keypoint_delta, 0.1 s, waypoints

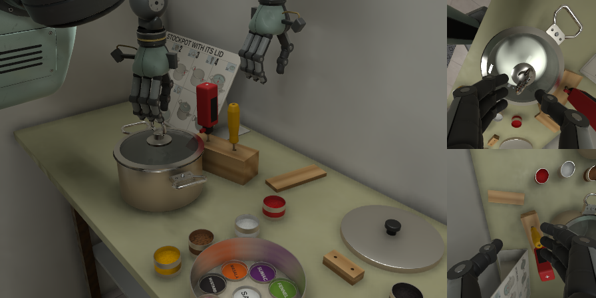R 103 300 935, 0 100 0, -77 0 -63, 58, tips 0 -39 145, 23 37 146, 0 37 146, -23 37 146. L -146 372 879, 0 100 1, 36 -1 93, 41, tips 0 30 145, 23 -28 147, 0 -28 147, -23 -29 147. Base. Camera 588, 0 47 88, 100 0 0

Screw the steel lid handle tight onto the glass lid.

R500500501503500501496500496t500500500i500500500m500500500r500500500 L501500501482500508516500491t500500500i500500500m500500500r500500500 B499500500
